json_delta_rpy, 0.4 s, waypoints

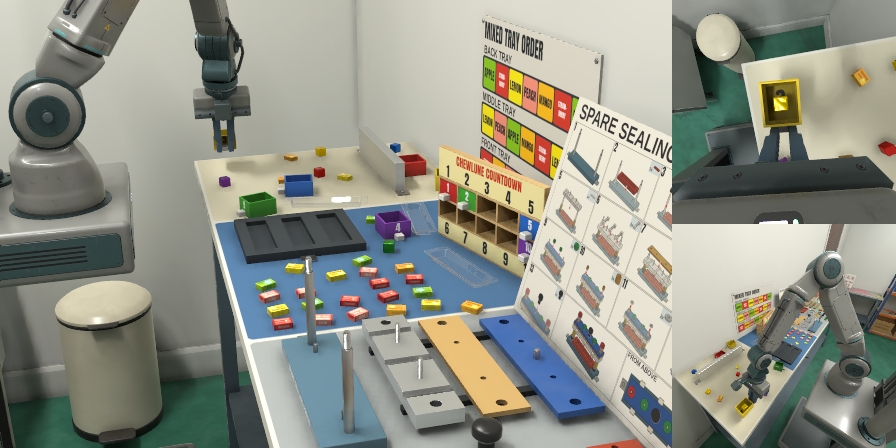R 367 307 63, 2 21 -98, 100 -8 0, 13. Base. Camera 205 -1472 558, 20 91 -36, 97 -22 -3

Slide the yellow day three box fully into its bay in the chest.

{"arm": {"position": {"x": 56.0, "y": -132.6, "z": 19.9}, "rotation": {"roll": 0.2, "pitch": 0.4, "yaw": -15.4}, "grip": 0.06}}
